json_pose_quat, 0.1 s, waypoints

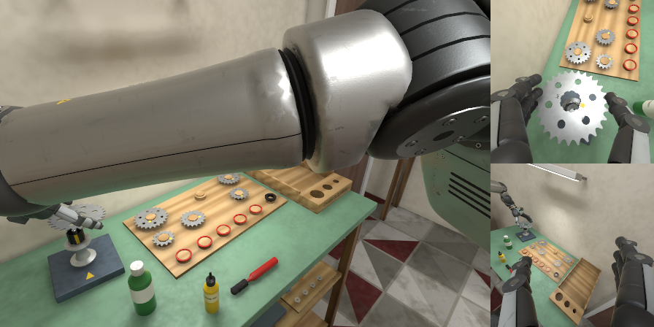R 513 -111 537, 51 81 -28, 85 -43 31, 126, tips 0 -75 145, 23 74 147, 0 74 147, -23 74 147. L 497 650 170, 49 -43 -76, -75 -65 -13, 100, tips 0 63 145, 23 -55 147, 0 -55 147, -23 -65 146. Base. Camera -116 427 603, 84 -24 -49, -27 -96 2
{"right": {"position": [0.513, -0.111, 0.537], "rotation": [0.198, -0.627, -0.496, -0.567], "gripper": 0.126, "thumb": [0.000, -0.075, 0.145], "index": [0.023, 0.074, 0.147], "middle": [0.000, 0.074, 0.147], "ring": [-0.023, 0.074, 0.147]}, "left": {"position": [0.497, 0.650, 0.170], "rotation": [0.089, 0.843, -0.410, 0.336], "gripper": 0.100, "thumb": [0.000, 0.063, 0.145], "index": [0.023, -0.055, 0.147], "middle": [0.000, -0.055, 0.147], "ring": [-0.023, -0.065, 0.146]}, "base": [0.000, 0.000, 0.000]}

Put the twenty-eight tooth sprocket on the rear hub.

{"left": {"position": [0.486, 0.668, 0.155], "rotation": [0.094, 0.836, -0.430, 0.327], "gripper": 0.086, "thumb": [0.000, 0.056, 0.147], "ring": [-0.023, -0.052, 0.148]}, "base": [0.000, 0.000, -0.001]}
